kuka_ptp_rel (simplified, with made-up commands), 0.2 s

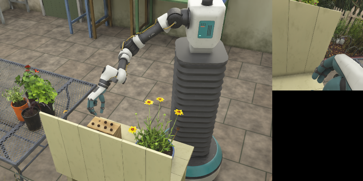R joints -2 56 88 24 -46 74, 483 -596 292, 40 13 -91, 57 -81 14, 22, tips 15 28 124, 24 65 125, 6 66 125, -10 40 66, -21 39 60. Torso joints 446. Base. Camera 1596 -292 1269, -80 -7 -59, -7 100 -2

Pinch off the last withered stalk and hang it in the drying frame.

PTP_REL {A1 8.62, A2 -3.84, A3 -1.89, A4 6.62, A5 -4.05, A6 -15.28}
GRIP(22.5)
